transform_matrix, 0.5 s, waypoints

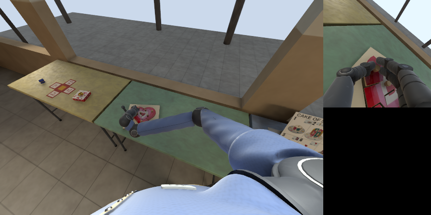R 812 125 79, 82 -9 -56, 16 -92 37, 3, tips 0 -15 177, 15 6 177, -15 15 179. Base. Head -10 50. Camera 134 -15 880, 63 -11 -77, -17 -99 0
matrix: 0.546 0.158 0.823 0.812 0.394 -0.915 -0.086 0.125 0.739 0.371 -0.562 0.079; gripper: 0.003; thumb: 0.000 -0.015 0.177; index: 0.015 0.006 0.177; middle: -0.015 0.015 0.179
base: 0.000 0.000 0.000
head: -0.170 0.870

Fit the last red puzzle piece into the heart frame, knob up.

matrix: 0.555 0.143 0.819 0.813 0.390 -0.915 -0.105 0.127 0.735 0.377 -0.564 0.065; gripper: 0.000; thumb: 0.000 -0.011 0.175; middle: -0.015 0.007 0.176
